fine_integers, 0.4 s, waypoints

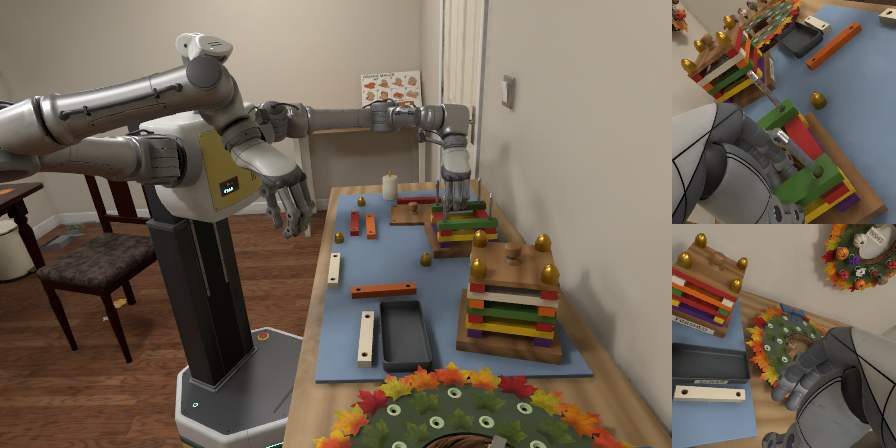R 544 -343 260, 0 0 -100, 98 -18 0, 30, tips 15 27 134, 25 73 135, 7 74 135, -11 74 132. L 682 197 96, 0 0 -100, -40 92 0, 20, tips 15 -31 134, 25 -67 136, 6 -67 135, -11 -66 131. Base. Camera 954 -881 558, -46 78 -42, 88 47 -8
54404,-34296,26019,24058,20137,28,2994,1477,2735,13388,2512,7314,13533,667,7384,13546,-1142,7413,13171,68193,19716,9643,6454,-30738,-66,1981,1537,-3125,13426,2541,-6723,13571,639,-6730,13512,-1111,-6639,13126,0,0,0

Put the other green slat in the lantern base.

54450,-34312,25984,24056,20134,21,2940,1516,2737,13405,2509,7252,13530,663,7292,13540,-1140,7417,13167,68197,19702,9630,6581,-30722,-77,2431,1513,-2881,13381,2542,-7059,13589,640,-7039,13517,-1113,-6954,13136,-21,35,4
